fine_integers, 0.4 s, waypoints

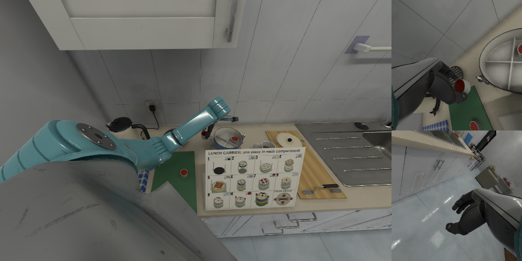R 426 -607 111, -1 0 -100, 86 -50 0, 38, tips 15 20 124, 24 73 125, 7 73 125. L 458 376 215, -19 -3 -98, -46 -88 12, 21, tips 15 -21 124, 15 -72 125, 7 -43 67. Base. Head 46 45. Camera 82 58 722, 50 51 -70, 72 -70 0
42559,-60687,11101,-27230,-15629,87,3750,1522,2043,12449,2384,7286,12547,670,7300,12494,45800,37640,21454,29573,-7428,-2715,2136,1501,-2129,12438,1536,-7184,12533,650,-4347,6748,0,0,0,7983,7818

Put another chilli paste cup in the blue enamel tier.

42545,-60702,11104,-27225,-15629,69,3760,1518,2031,12453,2382,7307,12551,668,7320,12500,53017,33167,21914,30010,-4922,-2572,644,1508,-2672,12365,1591,-6632,12451,647,-4347,6817,0,8,-2,7967,7818
